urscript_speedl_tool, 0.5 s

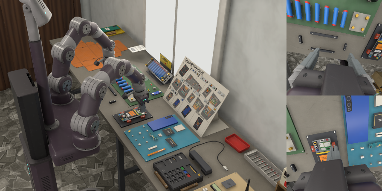R 2 1291 1693, 13 99 7, 47 0 -88, 1. L -199 1220 1923, 0 100 0, 46 0 -89, 94. Base. Camera 1354, 0 58 82, 100 0 0

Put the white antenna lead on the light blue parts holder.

speedl(in_tool([-0.012, 0.217, -0.005, 0.00, 0.00, 0.00]), a=5) # right
rq_move(254) # right
speedl(in_tool([0.000, 0.000, 0.000, 0.00, 0.00, 0.00]), a=5) # left
rq_move(0) # left
set_base([0.000, 0.000, 0.000])
